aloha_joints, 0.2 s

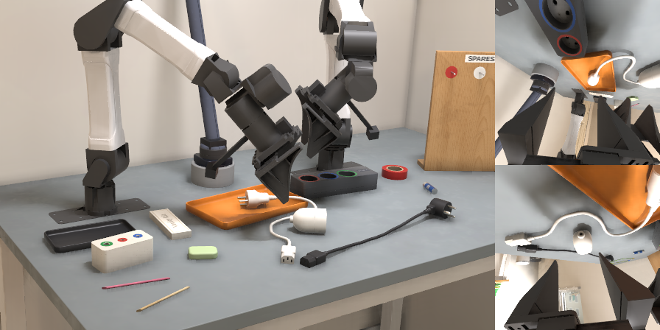R joints 42 -3 123 19 82 -9, 326 -35 864, 39 54 -75, -81 58 0, 72. L joints 30 -9 116 75 47 -86, 206 116 904, -37 -57 -73, 88 -46 -9, 75. Camera 1438 -845 1347, -80 52 -30, 54 84 4
[0.532, -0.150, 2.017, 1.317, 0.821, -1.494, 1.00, 0.738, -0.051, 2.152, 0.325, 1.431, -0.158, 0.96]

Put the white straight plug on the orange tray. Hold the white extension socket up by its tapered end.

[0.532, -0.150, 2.017, 1.317, 0.821, -1.494, 1.00, 0.662, -0.150, 2.152, 0.428, 1.382, -0.212, 1.00]
